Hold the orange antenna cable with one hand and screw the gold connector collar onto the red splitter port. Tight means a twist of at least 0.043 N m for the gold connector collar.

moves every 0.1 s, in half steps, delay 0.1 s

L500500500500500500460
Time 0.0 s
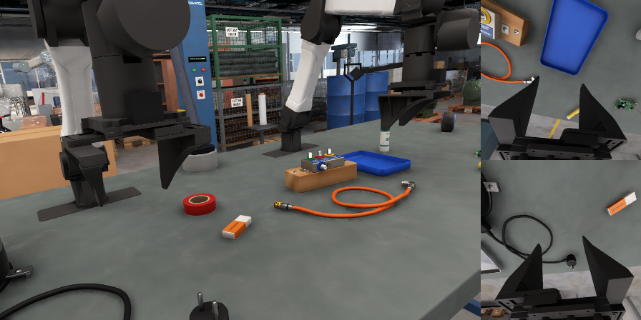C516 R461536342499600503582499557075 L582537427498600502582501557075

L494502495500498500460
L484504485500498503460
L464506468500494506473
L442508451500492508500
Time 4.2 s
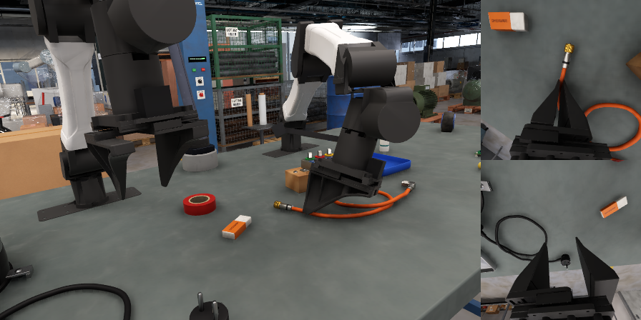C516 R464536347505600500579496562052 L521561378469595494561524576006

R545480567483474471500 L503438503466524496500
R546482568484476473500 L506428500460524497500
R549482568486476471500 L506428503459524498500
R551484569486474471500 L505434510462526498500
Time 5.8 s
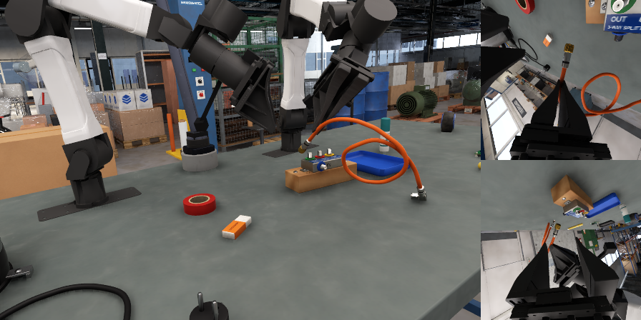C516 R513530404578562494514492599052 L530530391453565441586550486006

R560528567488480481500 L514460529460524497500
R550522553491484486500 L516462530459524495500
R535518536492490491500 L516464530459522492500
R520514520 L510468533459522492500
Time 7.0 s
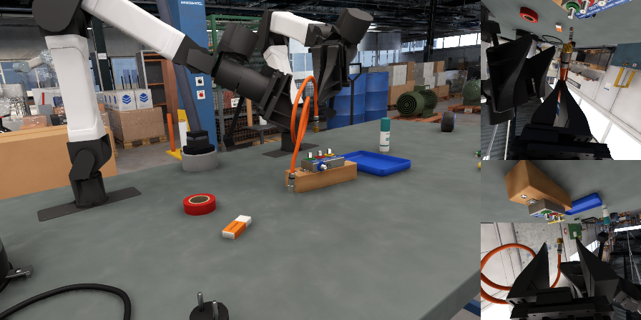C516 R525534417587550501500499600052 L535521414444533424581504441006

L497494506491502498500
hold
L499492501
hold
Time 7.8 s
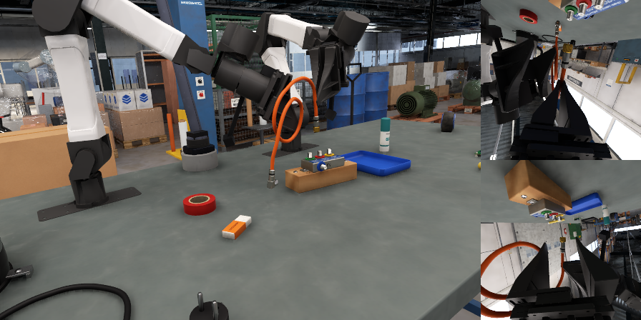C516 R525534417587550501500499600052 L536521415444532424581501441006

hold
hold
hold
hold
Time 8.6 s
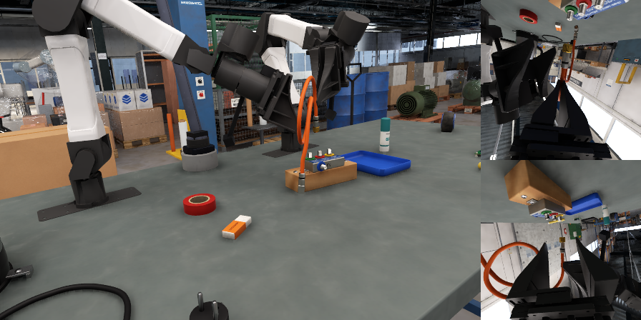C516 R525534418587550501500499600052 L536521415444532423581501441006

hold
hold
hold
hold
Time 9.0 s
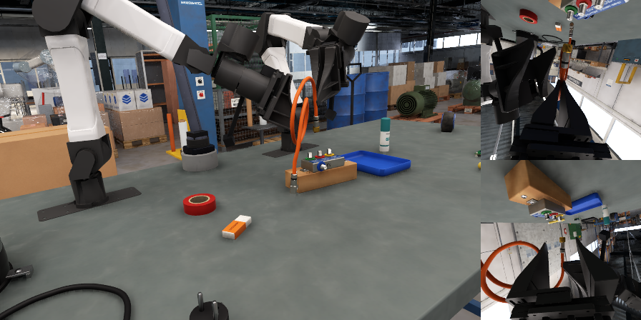C516 R525534418587550501500499600052 L536521415444532423581501441006

hold
hold
hold
hold
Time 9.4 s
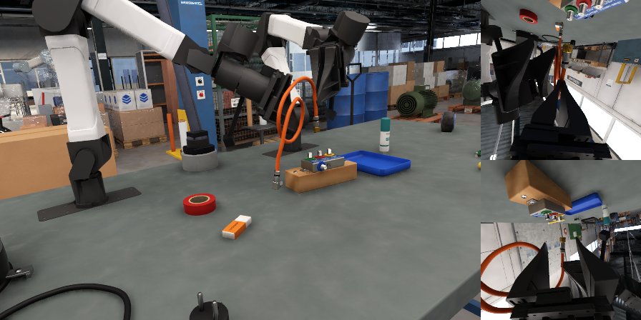C516 R525534418587550501500499600052 L536521415444532423581501441006

hold
hold
hold
hold
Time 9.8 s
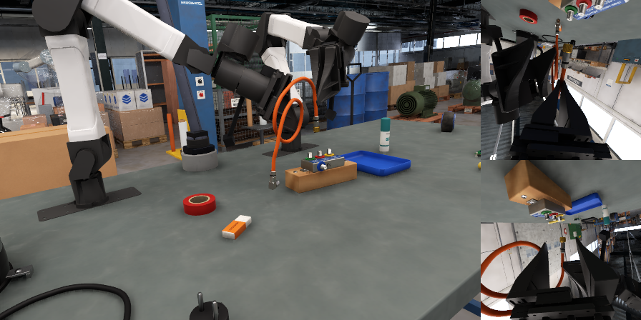C516 R525534418587550501500499600052 L536521415444532423581501441006

hold
hold
hold
hold
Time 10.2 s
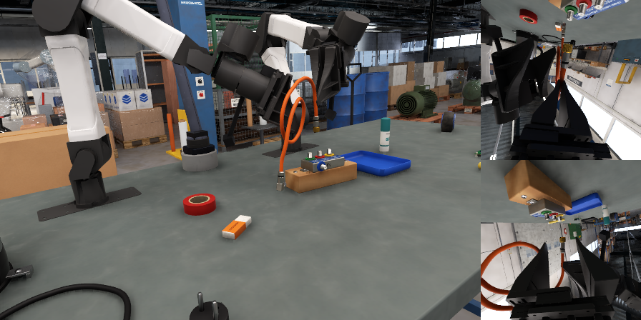C516 R525534418587550501500499600052 L536521415444532423581501441006

hold
hold
hold
hold
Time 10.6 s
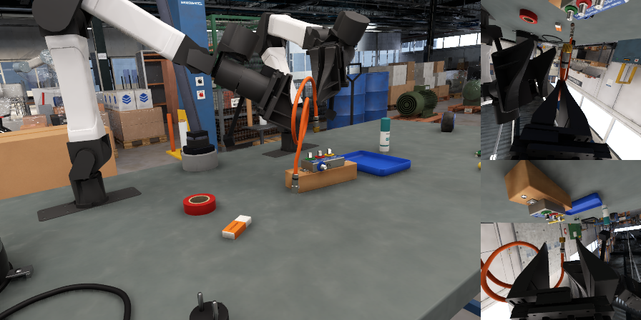C516 R525534418587550501500499600052 L536521415444532423581501441006

hold
hold
hold
hold
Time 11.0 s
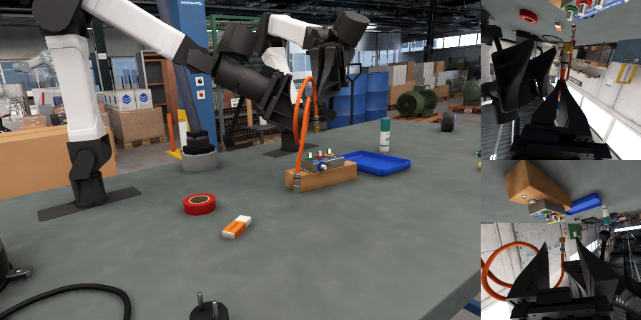C516 R525534418587550501500499600052 L536521415444532423581501441006

hold
hold
hold
hold
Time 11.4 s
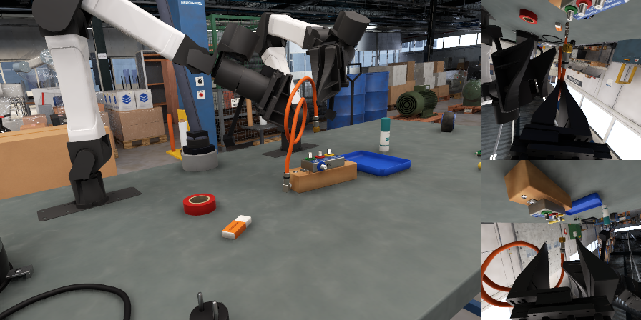C516 R525534418587550501500499600052 L536521415444532423581501441006

hold
hold
hold
hold
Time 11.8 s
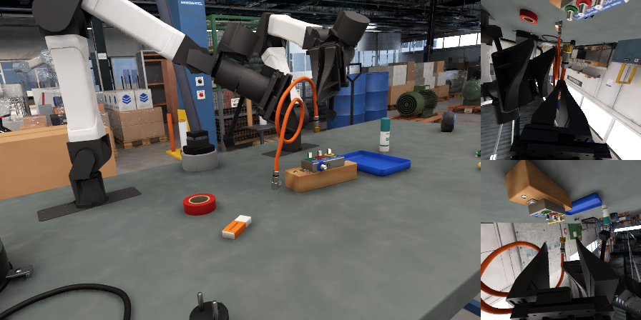C516 R525534418587550501500499600052 L536521415444532423581501441006

hold
hold
hold
hold
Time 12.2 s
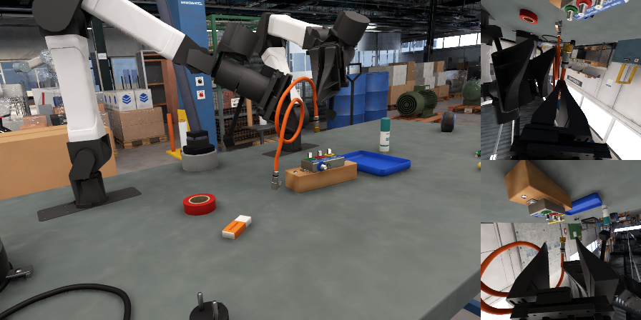C516 R525534418587550501500499600052 L536521415444532423581501441006

hold
hold
hold
hold
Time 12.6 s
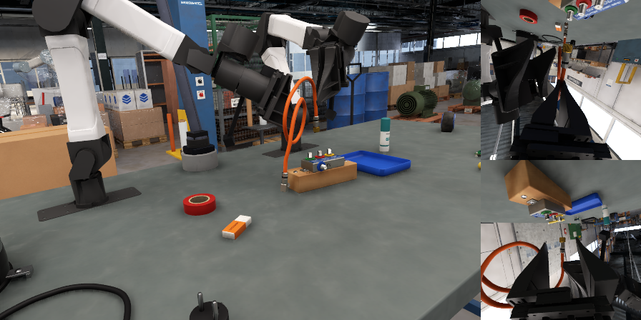C516 R525534418587550501500499600052 L536521415444532423581501441006

hold
hold
hold
hold
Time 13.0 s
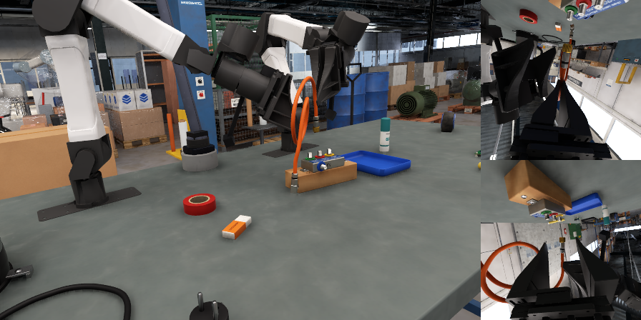C516 R525535418587550501500499600052 L536521415444532423581501441006

hold
hold
hold
hold
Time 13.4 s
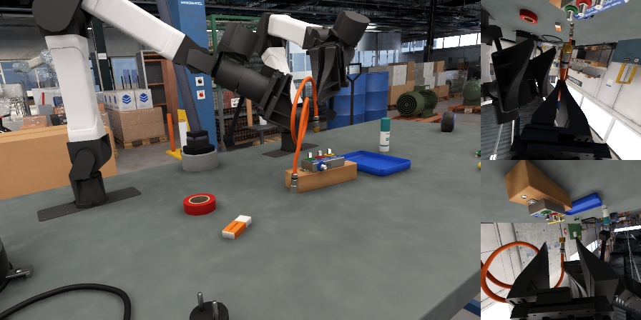C516 R525535418587550501500499600052 L536521415444532423581501441006

hold
hold
hold
hold
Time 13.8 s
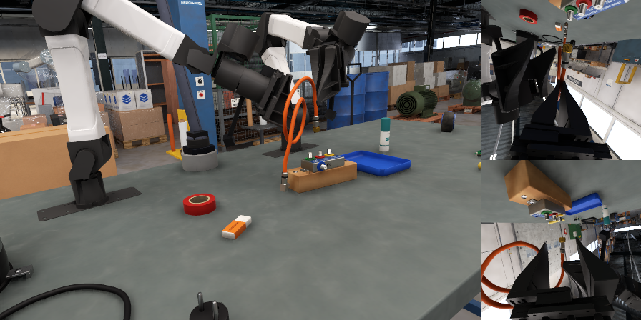C516 R525535418587550501500499600052 L536521415444532423581501441006

hold
hold
hold
hold
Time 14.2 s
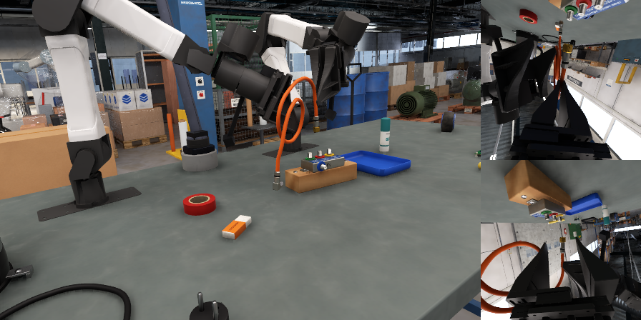C516 R525535418587550501500499600052 L536521415444532423581501441006

hold
hold
hold
hold
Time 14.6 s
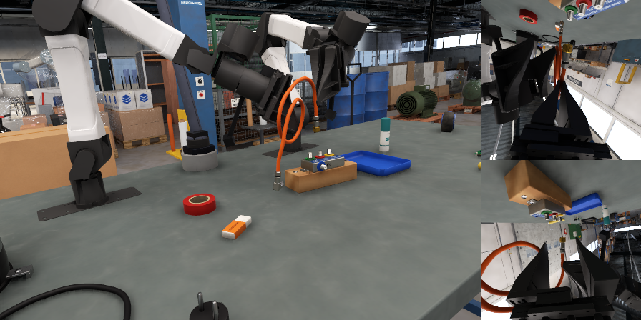C516 R525535418587550501500499600052 L536521415444532423581501441006

hold
hold
hold
hold
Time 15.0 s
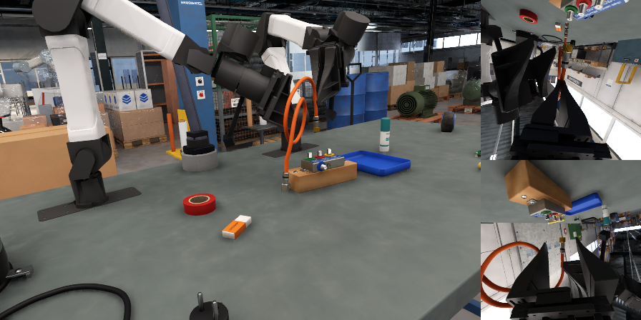C516 R525535418587550501500499600052 L536521415444532423581501441006

hold
hold
hold
hold
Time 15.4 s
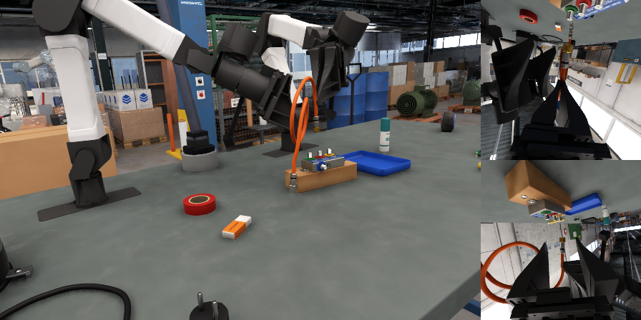C516 R525535418587550501500499600052 L536521415444532423581501441006

hold
L499494499494502500500
L500496497492502500500
L501502499487502502500
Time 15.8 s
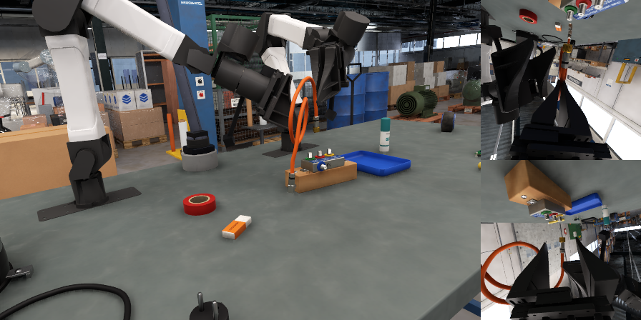C516 R525535418587550501500499600052 L536521415444531423581501441006

L501508501485502502500
L503512503482502502500
L503510500482502502500
L503510500482502502500
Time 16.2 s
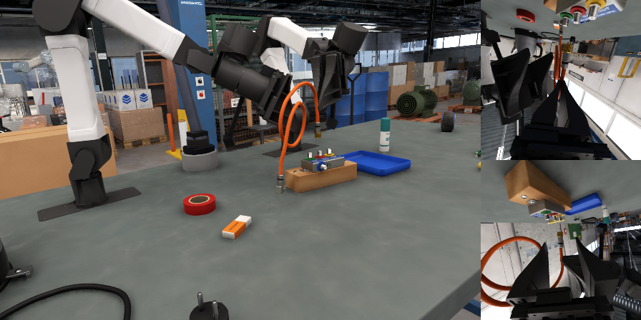C516 R525535418587550501500499600052 L537524415444525421581497442006

L500508500485504502500
L499506501487504502500
L499506501
L499504501496502502500
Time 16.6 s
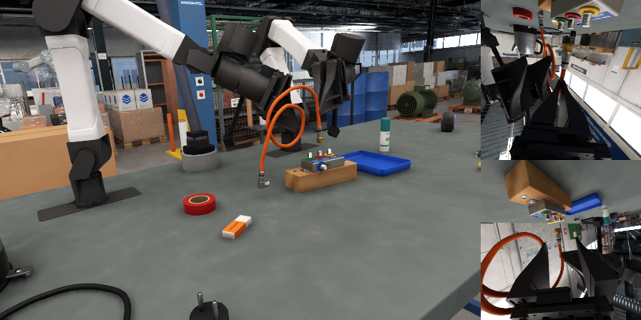C516 R525535418587550501500499600052 L537526415443517420581493441006

L499502501
hold
hold
hold
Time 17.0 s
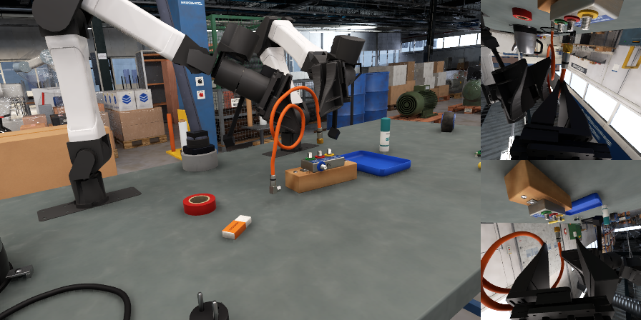C516 R525535418587550501500499600052 L537527415443517419581493442006

hold
hold
hold
hold
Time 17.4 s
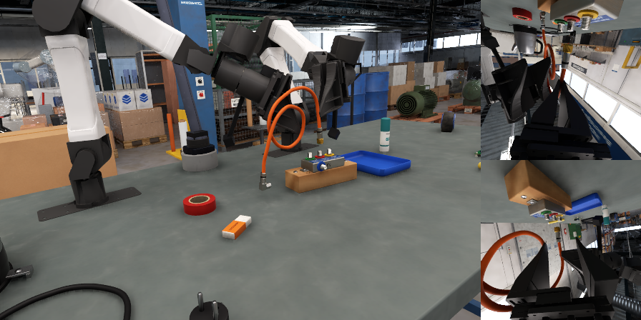C516 R525535418587550501500499600052 L537527415443517419581493442006

hold
hold
hold
hold
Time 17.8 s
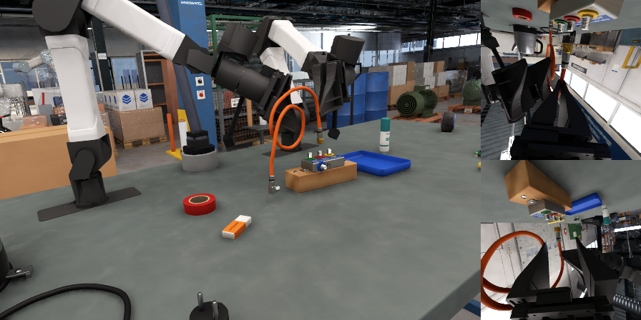C516 R525535418587550501500499600052 L537527415443517419581493442006

hold
hold
hold
hold
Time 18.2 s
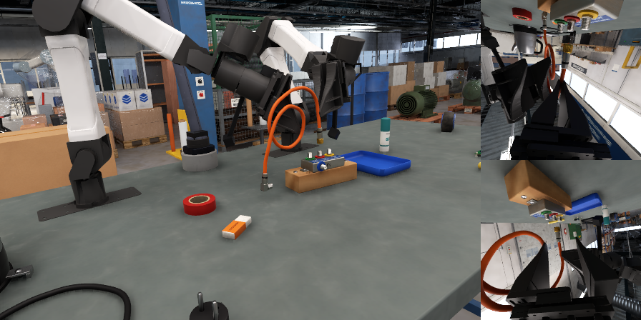C516 R525535418587550501500499600052 L537527415443517419581493442006

hold
hold
hold
hold
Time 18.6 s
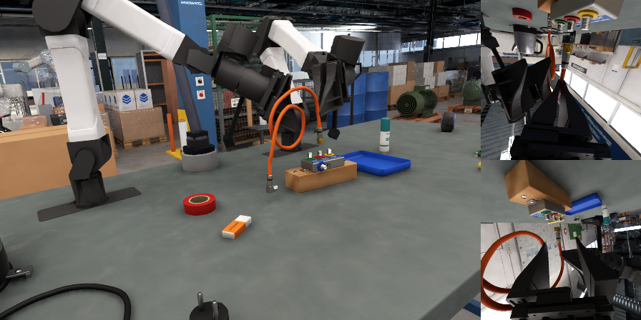C516 R525535418587550501500499600052 L537527415443517419581493442006

hold
hold
hold
hold
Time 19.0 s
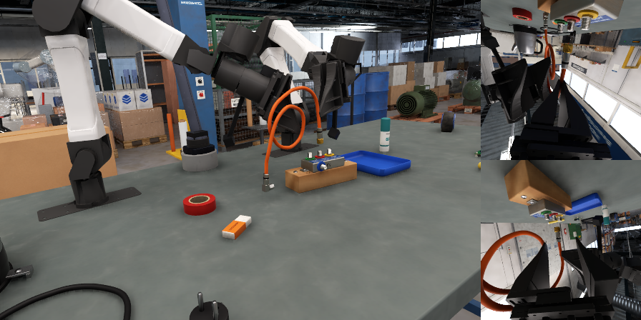C516 R525535418587550501500499600052 L537527415443517419581493442006

hold
hold
hold
hold
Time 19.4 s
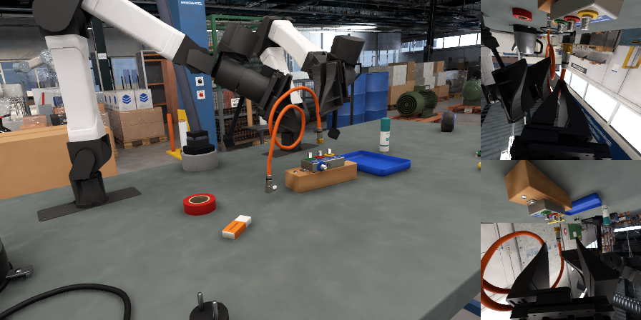C516 R525535418587550501500499600052 L537527415443517419581493442006

hold
hold
hold
hold
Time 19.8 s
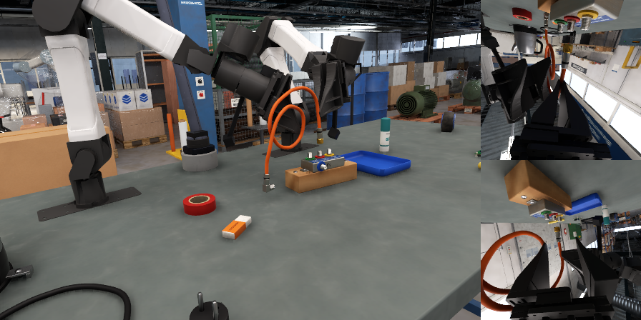C516 R525535418587550501500499600052 L537527415443517419581493442006

hold
hold
hold
L499502501495502503500
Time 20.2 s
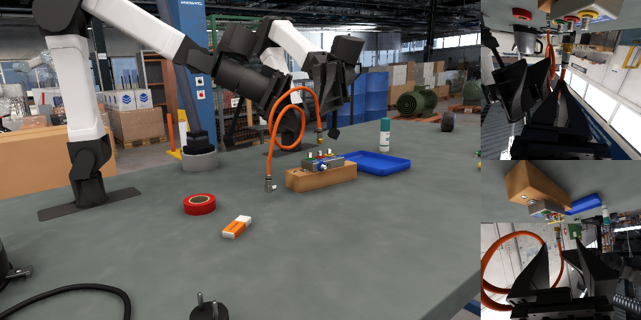C516 R525535418587550501500499600052 L537527415443517419581493442006

L500504500493502505500
L500506500492502506500
L500504500490502505500
hold
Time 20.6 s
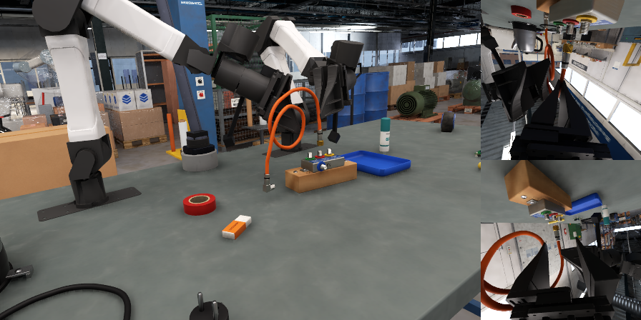C516 R525535418587550501500499600052 L538528414443512419581492442006

hold
hold
hold
hold
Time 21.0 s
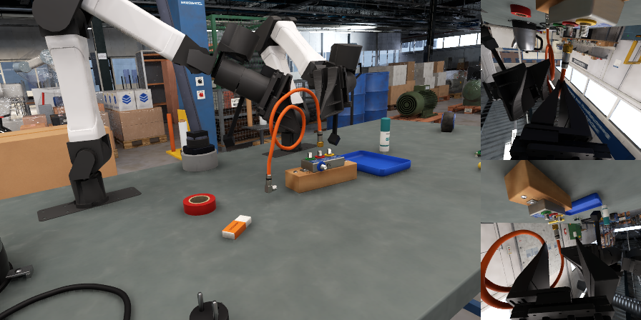C516 R525535418587550501500499600052 L538528415443511419581492442006

hold
hold
hold
hold
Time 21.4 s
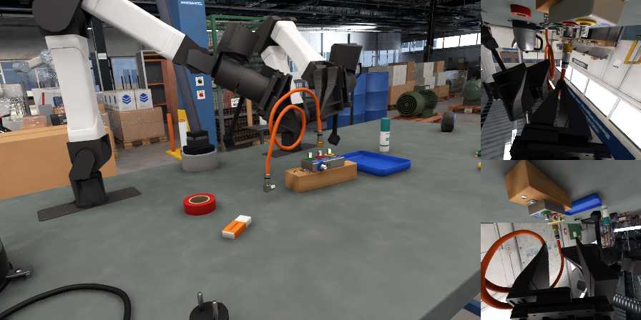C516 R525535418587550501500499600052 L538528415443511419581492442006

L497498503
L496498502499504501500
L496500502
L497504500501502501500
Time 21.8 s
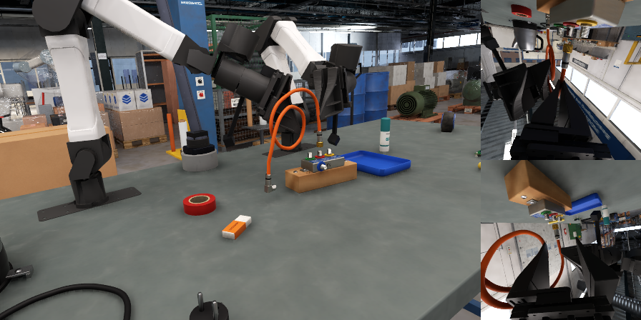C516 R525535418587550501500499600052 L537529415442511419581493441006

L497506500501502501500
L499508499503502503500
L501510499503500503500
L501510499503500503500
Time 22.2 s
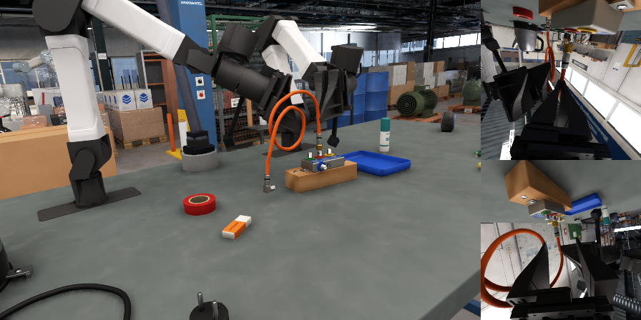C516 R525535418587550501500499600052 L537530415442512419581495441006

L497512500504500504500
L497514503507500504500
L496512504
hold
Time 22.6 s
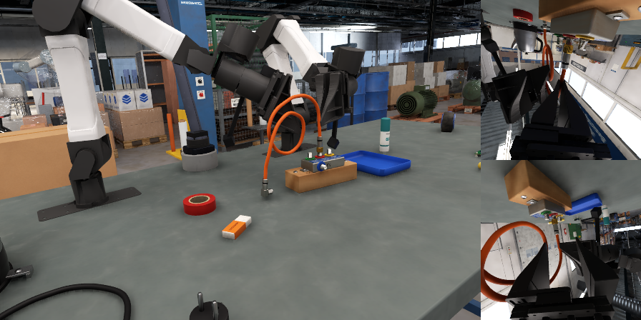C516 R525535418587550501500499600052 L537532414442513419581497441006

hold
hold
L496512504
hold
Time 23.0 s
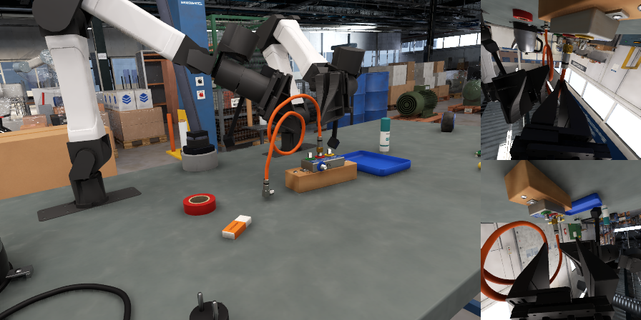C516 R525535418587550501500499600052 L537532414442513419581497441006

R503506500499498499479 L496510504
R507512498499494499500 L496504502503500503500
R511520497499490499500 L496498496500502500500
R521536489501482499500 L497496497
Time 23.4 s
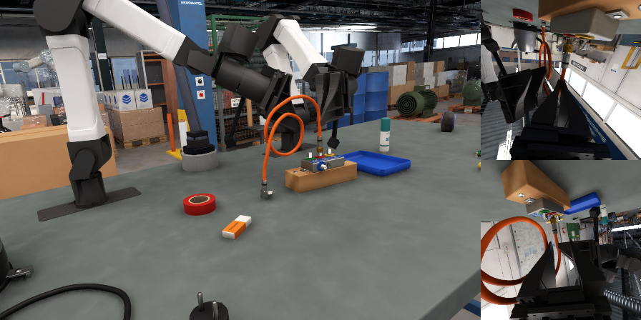C516 R526535418587549503497500600031 L537532414442513419581497441006

R530548481503474497500
R537552482503472497500
R539550489503476497500
R537538498503486500500
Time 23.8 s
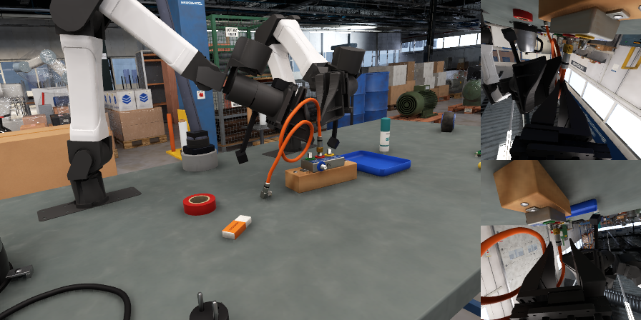C516 R533542415587546518481498598031 L537532414442513420581497441006

R533520500
R524504500
hold
hold
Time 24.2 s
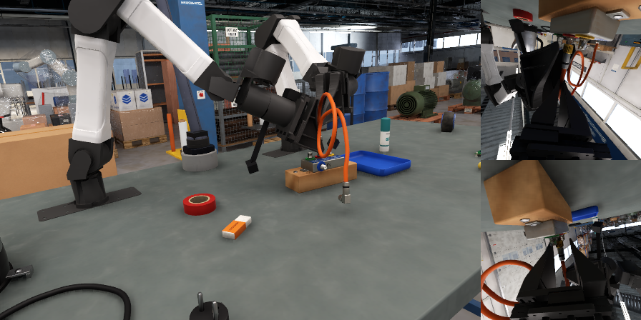C516 R537546416586547522477497597031 L537532414442513420581497441006

R507500498 L497496497
hold
hold
hold
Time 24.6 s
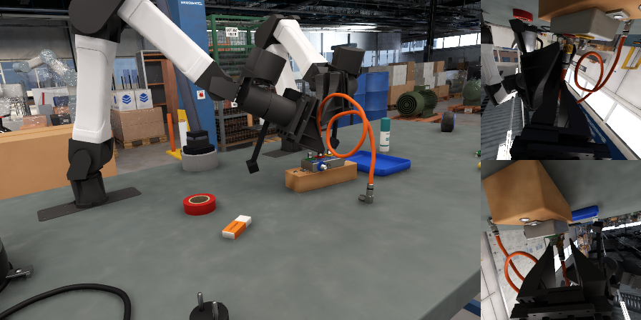C516 R537546416586547521477497597031 L537532414442513420581497441006

hold
hold
hold
hold
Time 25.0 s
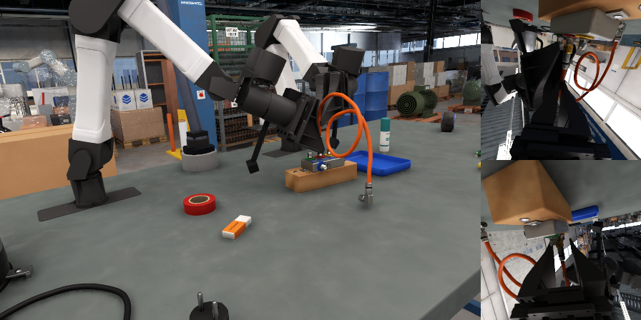C516 R537546416586547521477497597031 L537532414442513420581497441006

hold
hold
hold
hold
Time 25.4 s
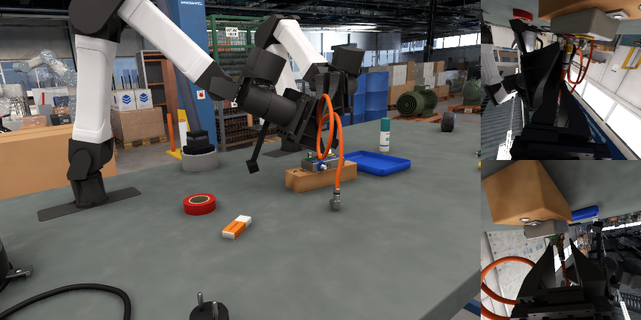C516 R537546416586547521477497597031 L537532414442513420581497441006

hold
hold
hold
hold
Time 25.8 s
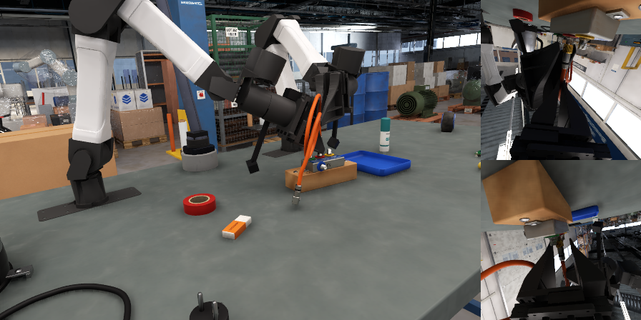C516 R537546416586547521477497597031 L537532414442513420581497441006

hold
hold
hold
hold
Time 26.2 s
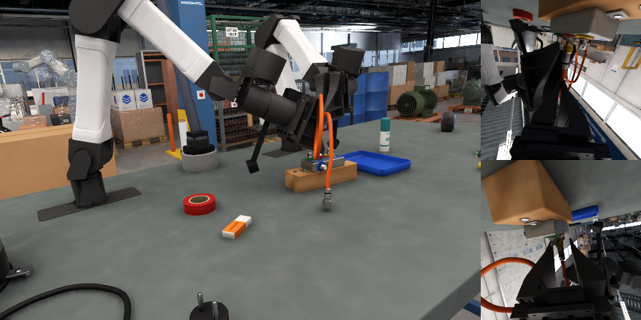C516 R537546416586547521477497597031 L537532414442513420581497441006

hold
hold
hold
hold
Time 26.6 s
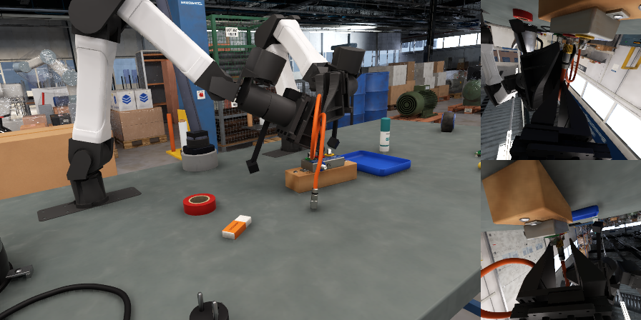C516 R537546416586547521477497597031 L537532414442513420581497441006

hold
hold
hold
hold
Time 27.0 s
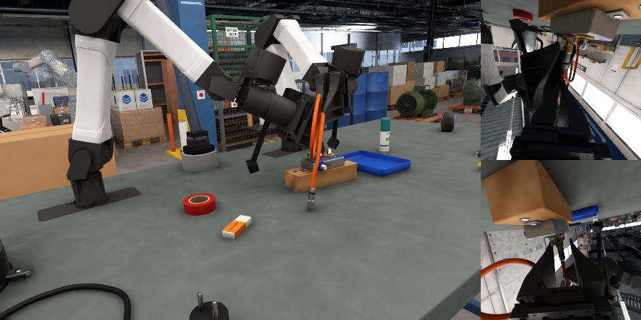C516 R537546416586547521477497597031 L537532414442513420581497441006

hold
hold
hold
hold
